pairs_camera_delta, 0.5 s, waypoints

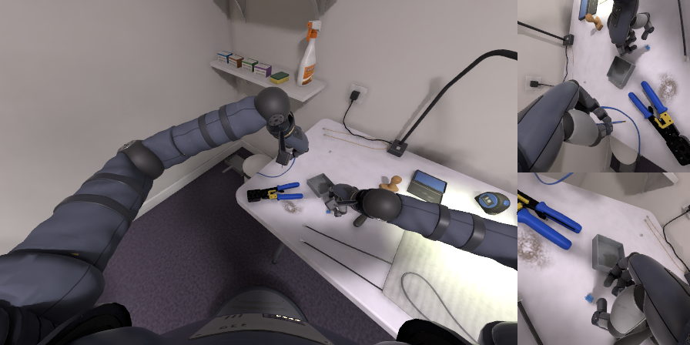R 259 120 608, 0 65 76, -3 -76 65, 9, tips 17 30 107, 17 65 108, 6 43 74, -10 40 66, -21 39 60. L 83 -45 541, -24 37 90, -97 1 -26, 0, tips 14 -40 124, 17 -52 126, 6 -45 62, -10 -43 56, -22 -42 51. Base. Head 2 50. Camera 1322, 0 -65 -76

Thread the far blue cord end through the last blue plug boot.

R: position x=-1 y=+20 z=+22 grip=+1 thumb thumb_x=+0 thumb_y=+0 thumb_z=+0 index index_x=+0 index_y=+0 index_z=-1 middle middle_x=+0 middle_y=+0 middle_z=+0 ring ring_x=+0 ring_y=+0 ring_z=+0 little little_x=+0 little_y=+0 little_z=+0 | L: position x=+0 y=+0 z=+0 grip=+1 thumb thumb_x=+2 thumb_y=-11 thumb_z=-4 index index_x=+2 index_y=+12 index_z=-5 middle middle_x=+0 middle_y=+0 middle_z=+1 ring ring_x=+1 ring_y=+1 ring_z=+1 little little_x=+0 little_y=+0 little_z=+0 | base forward=+0 left=+0 turn_left=+0.0
